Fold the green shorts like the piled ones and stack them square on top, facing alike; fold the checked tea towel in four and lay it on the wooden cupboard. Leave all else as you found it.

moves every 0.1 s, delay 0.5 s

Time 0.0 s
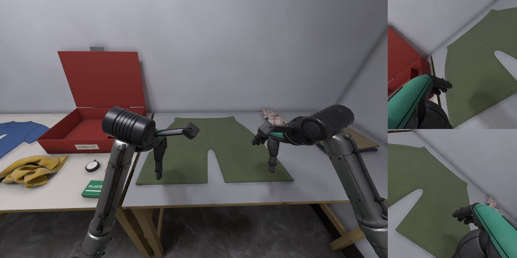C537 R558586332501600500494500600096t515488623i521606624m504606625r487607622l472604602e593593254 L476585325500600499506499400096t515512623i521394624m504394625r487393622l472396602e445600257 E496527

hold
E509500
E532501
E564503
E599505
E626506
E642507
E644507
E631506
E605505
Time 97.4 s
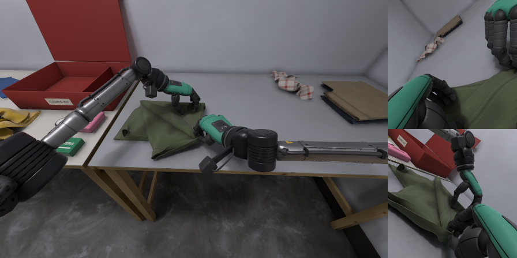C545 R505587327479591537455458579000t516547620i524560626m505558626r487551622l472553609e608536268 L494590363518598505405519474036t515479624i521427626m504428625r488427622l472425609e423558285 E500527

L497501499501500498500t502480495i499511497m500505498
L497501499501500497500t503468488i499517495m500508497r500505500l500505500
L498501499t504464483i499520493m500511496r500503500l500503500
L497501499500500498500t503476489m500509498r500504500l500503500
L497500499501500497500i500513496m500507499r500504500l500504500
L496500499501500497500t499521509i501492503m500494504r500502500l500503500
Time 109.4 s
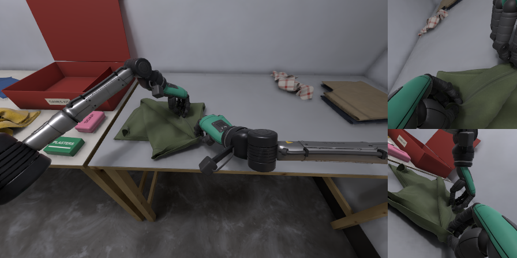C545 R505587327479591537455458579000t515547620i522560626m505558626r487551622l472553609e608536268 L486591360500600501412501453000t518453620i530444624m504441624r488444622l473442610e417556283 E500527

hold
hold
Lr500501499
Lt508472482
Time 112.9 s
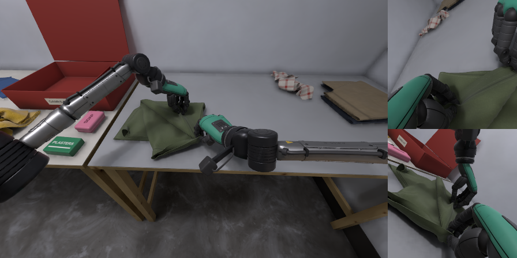C545 R505587327479591537455458579000t515547620i522560626m505558626r487551622l472553609e608536268 L486587359500600499412500452000t514451620i523441626m503440626r487446622l472445610e416554283 E500527

L499493496500498500500t506471481
Li496526488
hold
hold
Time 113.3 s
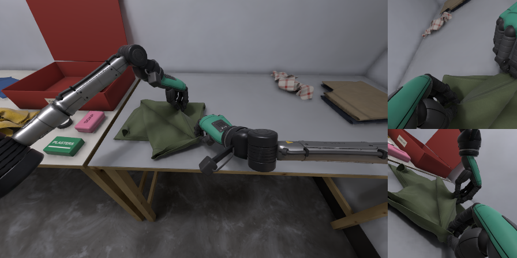C545 R505587327479591537455458579000t515547620i522560626m505558626r487551622l472553609e608536268 L485581357500600500414500449000t514450620i524441626m502441626r487448622l472446610e414553283 E500527

hold
L498496497500499500500
L496492494500497500500
L493488492501496499500
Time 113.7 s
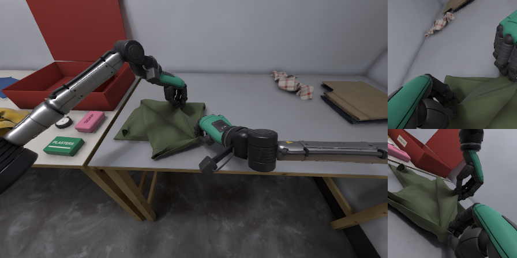C545 R505587327479591537455458579000t515547620i522560626m505558626r487551622l472553609e608536268 L485580357500600500415500447000t514450620i523441626m502441626r487448622l472447610e413552282 E500527

L493486490501495498500
L491485487501494498500
L491486486502493498500
L490488485502492498500
L491490485501493498500
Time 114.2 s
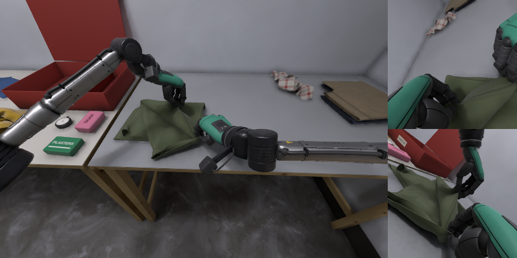C545 R505587327479591537455458579000t515547620i522560626m505558626r487551622l472553609e608536268 L483577355501600500417501445000t514450620i523441626m502441626r487448622l472447610e411552281 E500527

L491492485501493498500
L491496484502493498500
L491499483502492498500e480499483
L491501482503491497500
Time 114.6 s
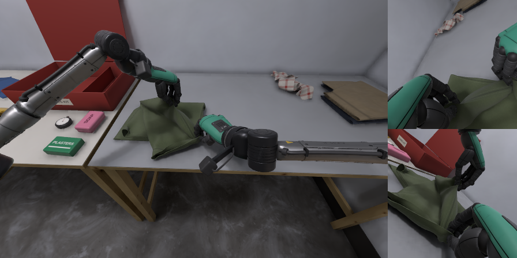C545 R505587327479591537455458579000t515547620i522560626m505558626r487551622l472553609e608536268 L480572349504600503423505437000t514450620i523441626m502441626r487448622l472447610e404552277 E500527

L491504481503491497500
L491507481503491497500
L491508481503491498500
L492510481503491498500
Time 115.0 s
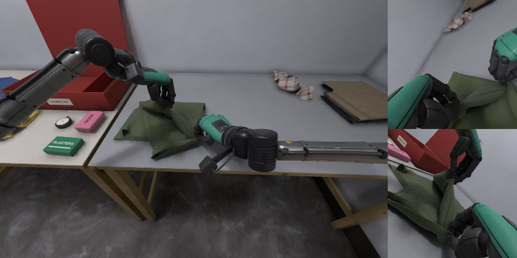C545 R505587327479591537455458579000t515547620i522560626m505558626r487551622l472553609e608536268 L476570342506600507431510428000t514450620i523441626m502441626r487448622l472447610e396552271 E500527

L493510482503491498500
L494511483503491497500
L495512485502493498500
L495513486501494499500
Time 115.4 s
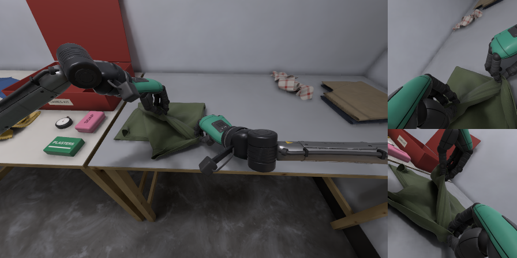C545 R505587327479591537455458579000t515547620i522560626m505558626r487551622l472553609e608536268 L473572336509599512440515421000t514450620i523441626m502441626r487448622l472447610e389553263 E500527

L496515488501495500500
L496517489501496500500
L497517490501496499500
L498515491501496499500
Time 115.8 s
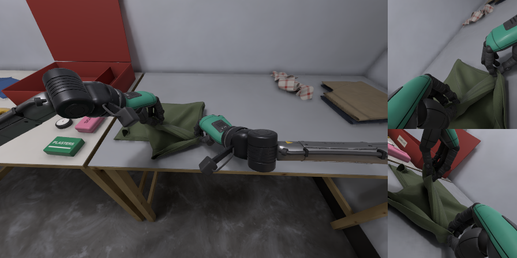C545 R505587327479591537455458579000t515547620i522560626m505558626r487551622l472553609e608536268 L470577329510598518451521416000t514450620i523441626m502441626r487448622l472447610e383554255 E500527

L498513493501497500500
L499510495500498500500
L499506498500499500500
L500502499
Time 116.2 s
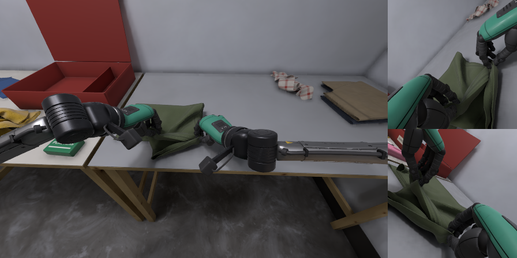C545 R505587327479591537455458579000t515547620i522560626m505558626r487551622l472553609e608536268 L469584324510597520457523413000t514450620i523441626m502441626r487448622l472447610e381555250 E500527

hold
hold
hold
L501498501
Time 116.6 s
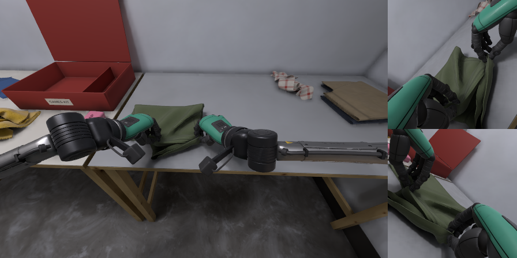C545 R505587327479591537455458579000t515547620i522560626m505558626r487551622l472553609e608536268 L468588323510597521459524412000t514450620i523441626m502441626r487448622l472447610e380556248 E500527

L502495504
L504493506
L505491507
L507490509
L507489510501499500500
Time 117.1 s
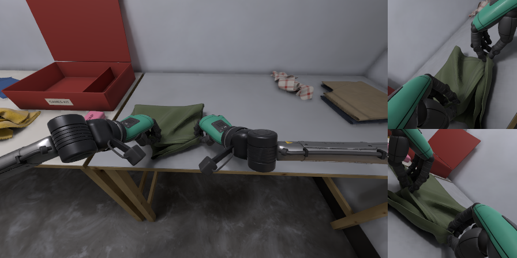C545 R505587327479591537455458579000t515547620i522560626m505558626r487551622l472553609e608536268 L469588323510597521459524412000t514450620i523441626m502441626r487448622l472447610e380556248 E500527

L508490511
L507490511
L507490512
L507490512
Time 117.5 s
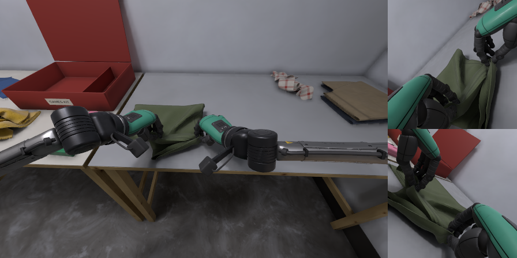C545 R505587327479591537455458579000t515547620i522560626m505558626r487551622l472553609e608536268 L471585326510597521459523412000t513450620i523441626m502441626r487448622l472447610e383557252 E500527

L507491512
L506491512e507497512
L506492511
L505493510
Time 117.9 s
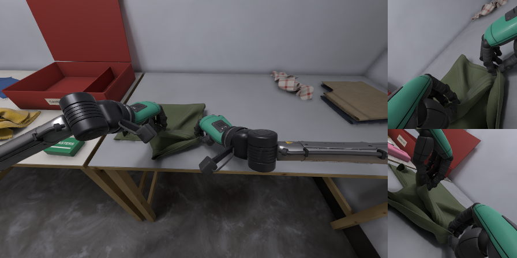C545 R505587327479591537455458579000t515547620i522560626m505558626r487551622l472553609e608536268 L474580331510597522460524412000t513450620i523441626m502441626r487448622l472447610e387559257 E500527

L505494508
L503495507
L502497504
hold
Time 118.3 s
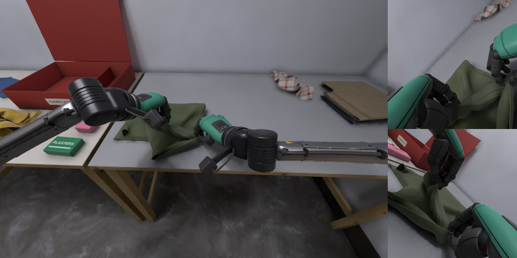C545 R505587327479591537455458579000t515547620i522560626m505558626r487551622l472553609e608536268 L476577336509597522460524412000t513450620i523441626m502441626r487448622l472447610e390558262 E500527

hold
hold
hold
L499502497500501500500
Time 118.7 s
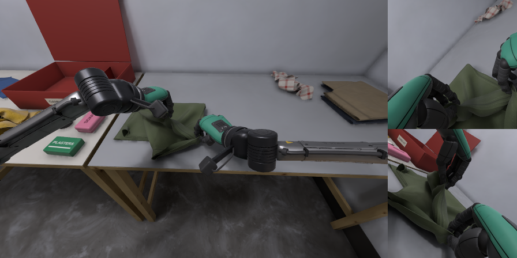C545 R505587327479591537455458579000t515547620i522560626m505558626r487551622l472553609e608536268 L478575338510597522460524412000t513450620i523441626m502441626r487448622l472447610e392558265 E500527

L498504494
L497506491500502499500
L497507489500503499500
L497510488500504500500
L497512488500504500500
L497513488499504500500
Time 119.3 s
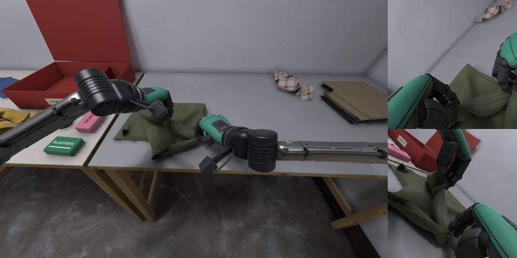C545 R505587327479591537455458579000t515547620i522560626m505558626r487551622l472553609e608536268 L477576337510597522459524412000t513450620i523441626m502441626r487448622l472447610e391558264 E500527

L496513489498504500500
L497513491498505501500
L497512492498505501500
L498510494
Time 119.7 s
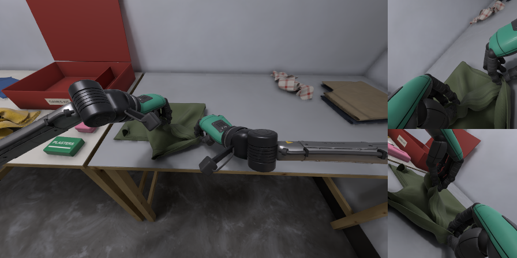C545 R505587327479591537455458579000t515547620i522560626m505558626r487551622l472553609e608536268 L476581332512597521454524414000t513450620i523441626m502441626r487448622l472447610e388558259 E500527

L499508496499502500500
L499505498
hold
hold
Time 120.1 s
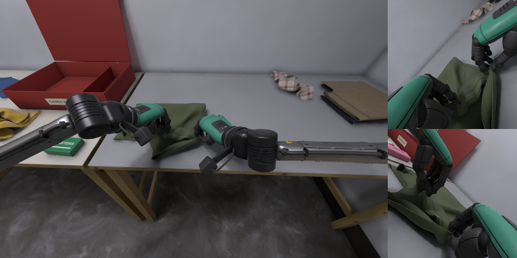C545 R505587327479591537455458579000t515547620i522560626m505558626r487551622l472553609e608536268 L475586329512598518449522417000t514450620i523441626m502441626r487448622l472447610e385558255 E500527

hold
hold
Rt505526485i498477490m500487494r500501500l500502501 Lt506476485i496522490m503512494r500498500l500498500
Rt502507496i499491496m499498497r500510501l499509501 Lt503497497i497507496m502500498r500490501l500492501
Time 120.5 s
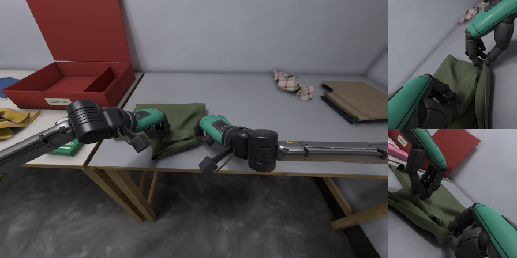C545 R505587327479591537455458579000t515547620i522560626m505558626r487551622l472553609e608536268 L474588328512598518448521418000t514450620i523441626m502441626r487448622l472447610e384558254 E500527

Rt500483503i499506499m499510499r500515500l500517501 Lt501523504i496490499m502488499r500479501l500483501
Rt500475504i500512499m500514499r500516500l501519499 Lt500533505i495481500m501485499r500483500l500483500
Rt500473504i500513500m501514500 Lt502534504i497480500m501485500r500491499l500485499
Rt500485501i500508500m501507500r500508500 Lt500517501i498489500m500493500r500493499l500490499
Rt500496500i500502500m500502500 Lt500504500i499497500
Rt500501500m500499500 Lm500501500
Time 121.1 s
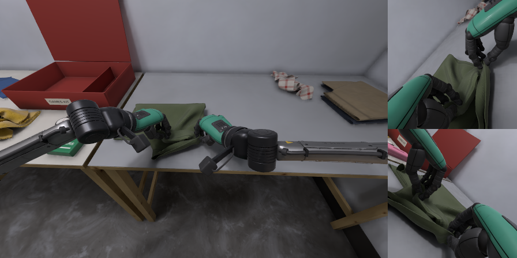C545 R505587327479591537455458579002t515544621i521561625m504560625r487560622l471562610e608536268 L474588328512598518448521418001t514454620i524440625m503436625r487437623l472438611e384558254 E500527

Lt500498500
hold
hold
hold
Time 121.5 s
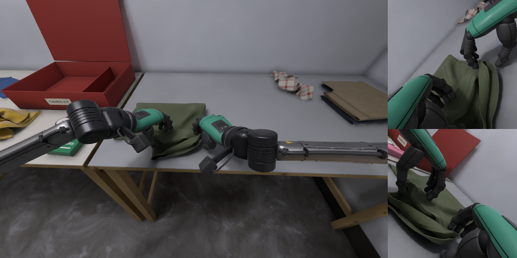C545 R505587327479591537455458579038t515520624i521573625m504573625r487572622l473575609e608536268 L474588328512598517448521418047t515485624i521423625m504423625r487425622l472422610e384558254 E500527

R500496501497500498500t500496500i500504500m500504500r500504500l500504500 L500496500499501502500
R499492502494499496500 L500492501497501503500
R498487504490499494500t500497500 L500488503494501504500
R498487506487499492500 L500488504493501505500
R497489508485498491500 L499491507492502506500
R497494510484497490500 L500495509491502507500
R497497512483497489500 L499499513489502507500
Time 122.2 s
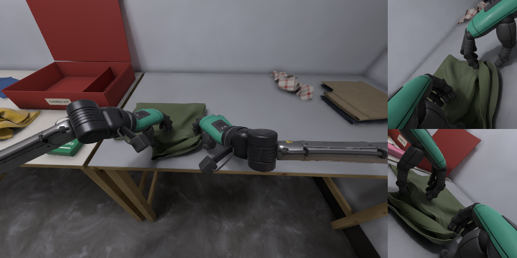C545 R505586327481592534454461580040t515519625i521574625m504574625r487575622l473577609e607534269 L474587328511598517447520418044t515483624i521423625m504424625r487423622l472421610e385558255 E500527

R496500514483497489500 L500501516489502507500
R496502512486498491500 L500503514491502506500
R497504509489498493500 L500505509494502505500
R498507505e487497507 L500509505497501503500
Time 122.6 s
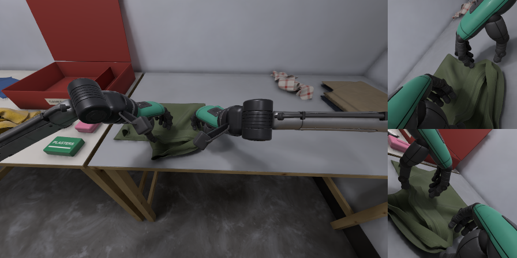C545 R505583329491598516449482584044t515517625i521576625m504576625r487577622l473579609e601524274 L474583330504600506444507417044t515483624i521423625m504424625r487423622l472421610e390556263 E500527

R499510502e493501504 L500512502
R500511500 L500512501
R500510500 L500510500
R500506500500500500500 L500506500
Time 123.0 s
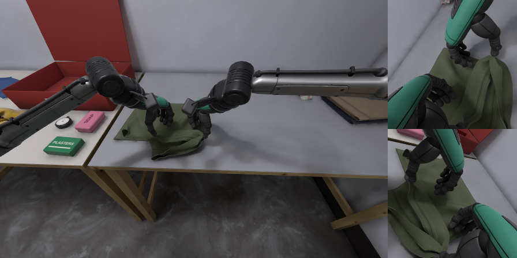C545 R504584333505600493444508583044t515517625i521576625m504576625r487577622l473579609e591521280 L473584335494600492442490419044t515483624i521423625m504424625r487423622l472421610e397555270 E500527

hold
hold
Ri500500501
L500501499
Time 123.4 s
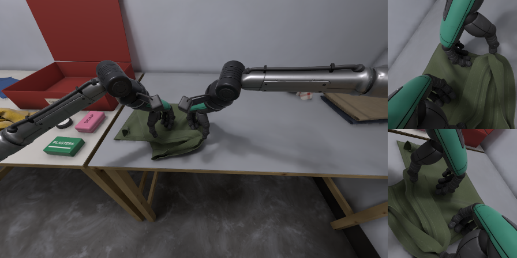C545 R504588334507599490444512582044t515517625i521576625m504576625r487577622l473579609e590522281 L473589336492599490442488420044t515483624i521423625m504424625r487423622l472421610e398557271 E500527

R500501497 L500501497i499501501
R500501493 L499501494
R500501490 L499501490
R500501487 L499501486i500501500
R499502485i500500499 L500502484499499500500e492498494
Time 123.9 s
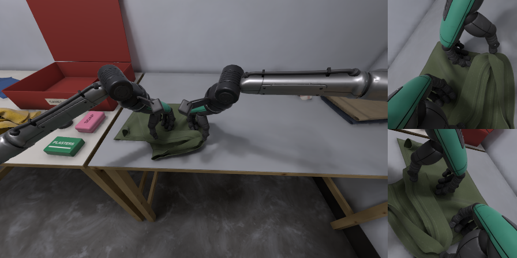C545 R503589334507599490444512582044t515517625i521576626m504576625r487577622l473579609e589522281 L473590336492599491442488420044t515483624i521423625m504424625r487423622l472421610e397557270 E500527

R499502483 L499502482
R500502482 L500502482i501502500m499500501
R500502482e504496497 L499502481
R500502482 L500503481i501502499
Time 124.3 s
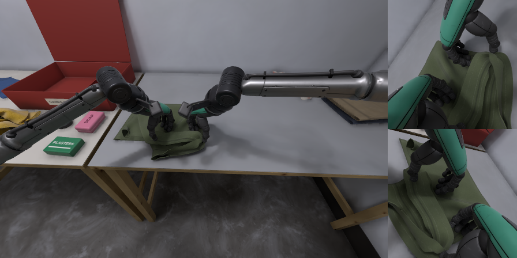C545 R503589331507599490444512582044t515517625i521576626m504576625r487577622l473579609e591522280 L473590333492599491442488420044t515483624i520423626m504424625r487423622l472421610e395557268 E500527

R499502482 L499503481i501502499
R499503482t501501499 L500503481
R500503482 L499504481i501502500m501500500
R500503482i500499501m499500501 L500504481
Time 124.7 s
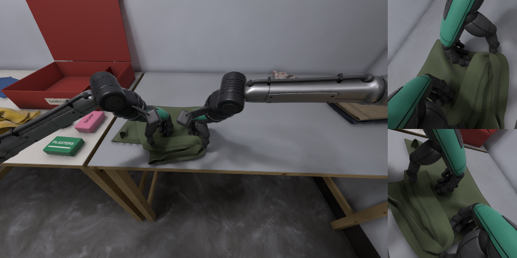C545 R503589324507599491444511582045t515517625i521577625m504576625r487577622l473579609e593521279 L473590326493599491443488419045t515483624i520423626m504423625r487423622l472421610e392557265 E500527

R500503482 L500504481m501500500
R500503483i500498501 L500504482
R500503484t500500501 L499504484i500503500
R500503487 L499504487
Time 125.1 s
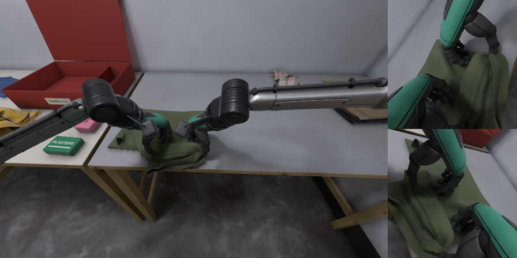C545 R503589317507599491444511582044t515518624i521577625m504576625r487577622l473579609e594520278 L473590319493599491443489419044t515483624i521423625m503423626r487423622l472421610e389556262 E500527

R500504490i501499500e498497500 L500504490
Rm501500499 L500504494
hold
Rm501501500
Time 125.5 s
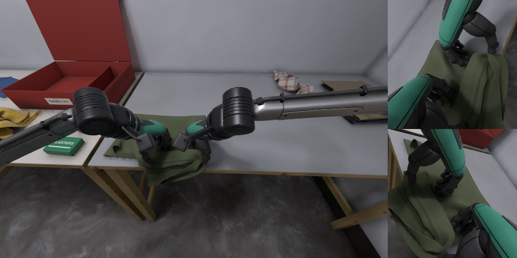C545 R503589310506599492444511582044t515518624i520576626m503576626r487577622l473579609e596520277 L472590312493599491443489419044t515483624i521423625m504423625r487423622l472421610e387556259 E500527

Ri501499500m500501500
hold
hold
R501492497497500499500 L498492497
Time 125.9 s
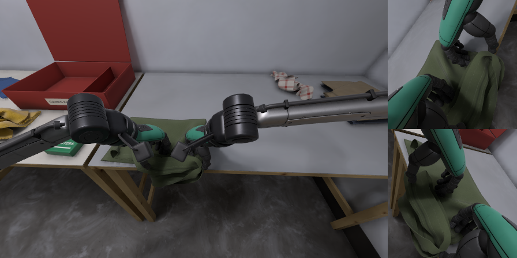C545 R503589308506599492444510582044t515517625i521576626m504576625r487577622l473579609e596520277 L472591309493599491443489419044t515483624i521424625m504424625r487423622l472421610e386556258 E500527

R503481496 L496481496m500500501
R506474499500502500500 L494474498500499499500
R509474502503503502500i500501500 L493472502502497498500i500499500
R513476505504504503500i499501500 L490474506504496498500i500498500m500500499
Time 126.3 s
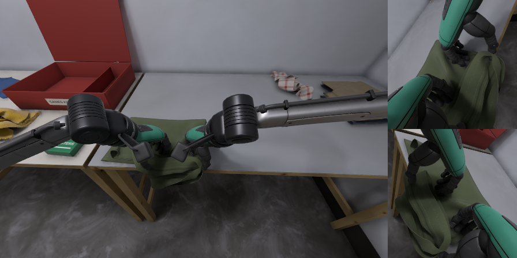C545 R503589308506599492444511582044t515517625i521576626m504576625r487577622l473579609e596520277 L472591309493599491443489419044t515483624i521424625m504424625r487423622l472421610e386556258 E500527

R516477510504504503500 L487475510505496497500
R519479514504504503500 L485477514504496497500
R519481516504504503500 L484479516504496497500
R513488511503502502500e510497489 L490487512
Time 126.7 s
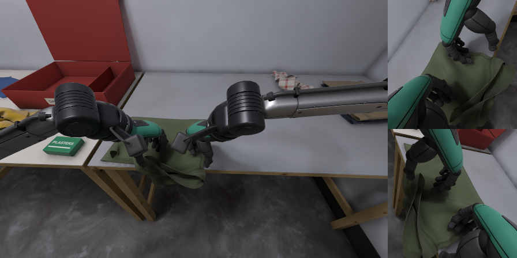C545 R505581307506599491446510583043t515518625i522575626m504577625r487577622l473579609e599517274 L470582309495599491444490418043t515483624i521426625m504424626r487423622l472421610e385553258 E500527

L496495505
R501500500
hold
hold
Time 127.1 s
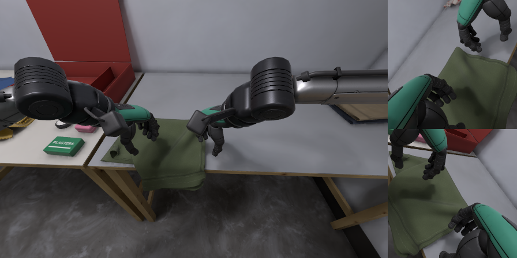C545 R512572313501600497450503587044t515518625i521576626m504577625r487577622l473579609e606516267 L465572314499600497448497414044t515483624i521424625m504424625r487423622l472421610e382549255 E500527

hold
hold
hold
hold
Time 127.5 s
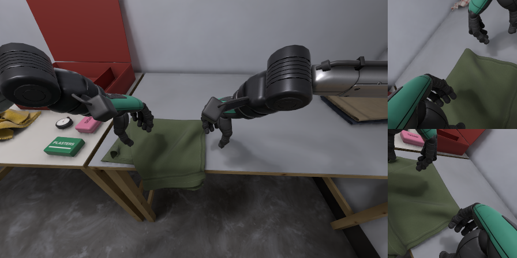C545 R513571314500600498451502587044t515518625i521576626m504577625r487577622l473579609e607516266 L464571316500600498449498414044t515483624i521424625m504424625r487423622l472421610e381548254 E500527

hold
hold
hold
hold
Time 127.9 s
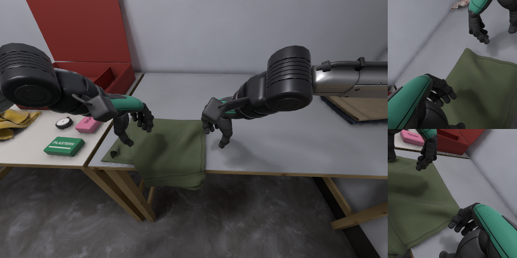C545 R513571314500600498451502587044t515518625i521576626m504577625r487577622l473579609e607516266 L464571316500600498449498414044t515483624i521424625m504424625r487423622l472421610e381548254 E500527

R500499501t500499500 Lt500501500i500499500m500499500r500499500l500499500
R499499504500501500500t500496500i500504500m500504501r500504500l500504500 L498500505500499500500t500504500i500496500m500496500r500496500l500496500
R497500509500502499500 L496500510500497500500
R495501514499503499500m500503500 L493500516499495500500
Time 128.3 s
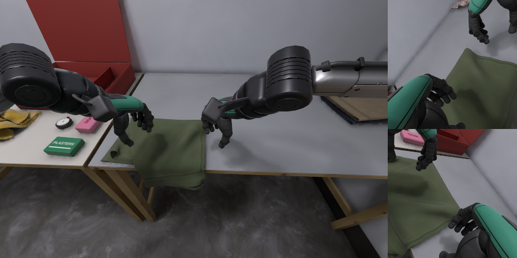C545 R513571314500600498451502587044t515518625i521576626m504577625r487577622l473579609e607516266 L464571316500600498449498414044t515483624i521424625m504424625r487423622l472421610e381548254 E500527

R494500519499504499500 L492499520499494501500
R494500521499505499500 L491499523499493501500e506499511
R494500522499505499500 L491500524499492501500e506498511
R494501522499505499500 L490501524498492501500
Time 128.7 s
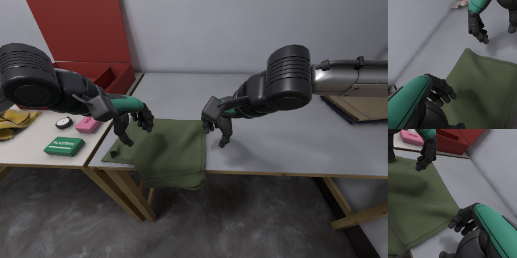C545 R513571315500600498451502587048t515516625i521578626m504579626r487579622l472581609e606516267 L463571317500600498450498414048t515485624i521422625m504421625r487421622l472419610e382549255 E500527

R494501522499505500500 L491500524499492500500
R494502520499505500500e485497510 L491501522499492500500
R494501519499505499500 L492501521499492501500
R494500519499505499500 L492501520499492501500
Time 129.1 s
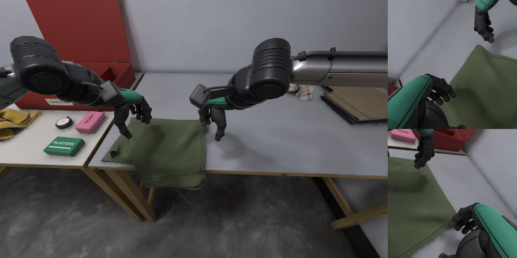C545 R511571322502600496457504590051t515514625i521580626m504581625r487581622l472582609e600515272 L460571325499600496458496409051t515487624i521420625m504420625r487420622l472417610e384548259 E500527

R495502518499505499500 L493502520499492501500
R495504518498505499500 L493505520498492501500
R495508518497506499500 L493508519497492501500
R494513517497506499500 L493513518496491501500
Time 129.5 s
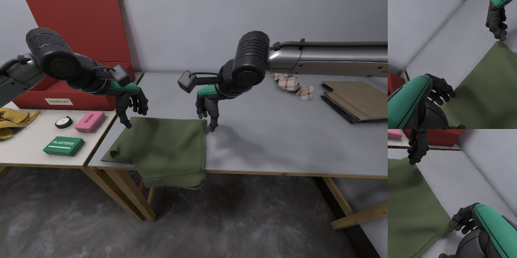C545 R508572331502600494463507593051t515514625i521580626m504581625r487581622l472582609e594514277 L456572335499600494469494405051t515487624i521420625m504420625r487420622l472417610e388549263 E500527

R495518515497506499500 L495518517496491501500
R497521511498505499500e486507508 L496522513497493500500
R498521506498504499500e490505505 L498523507498495500500
R499520502 L499521502
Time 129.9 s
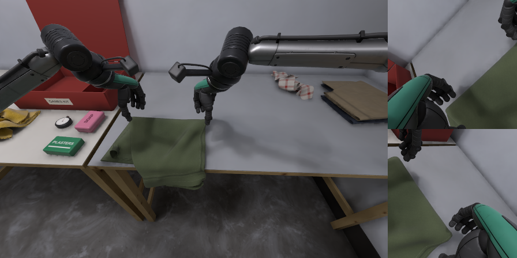C545 R506573339503599490470510595051t515514625i521580626m504581625r487581622l472582609e587515281 L453573343498600491480490403051t515487624i521420625m504420625r487420622l472417610e391549268 E500527

R499518501500501500500 L500519500
R500516500 L500517500
R500512500 L500513500
R500507499 L500507500
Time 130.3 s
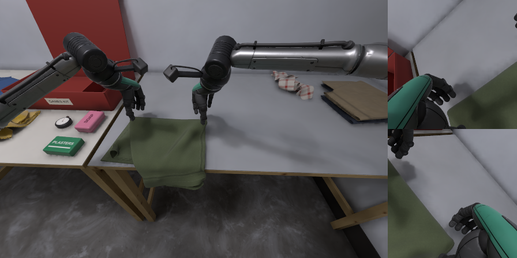C545 R504581344504599485478515596051t515514625i521580626m504581625r487581622l472582609e581518284 L451581349499599485490485402052t515487624i521420625m504420625r487420622l472417610e395552270 E500527

L500502500
hold
hold
hold
